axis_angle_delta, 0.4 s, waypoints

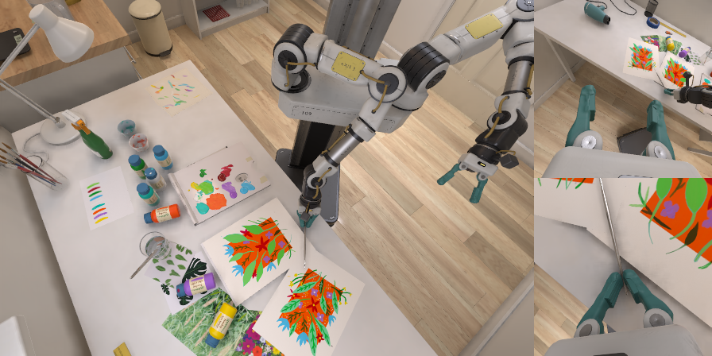R 434 -47 17, 50 4 -87, 9 -100 0, 1. L 371 302 296, 74 -36 -57, -43 -90 1, 72. Camera 748 -167 909, -46 -4 -89, -16 99 4

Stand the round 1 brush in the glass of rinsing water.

right position: 1.1 -3.7 4.4; rotation: -0.87 0.14 0.47 8.8; gripper: 0.0
left position: 0.0 0.0 0.0; rotation: 1.00 -0.06 0.05 0.1
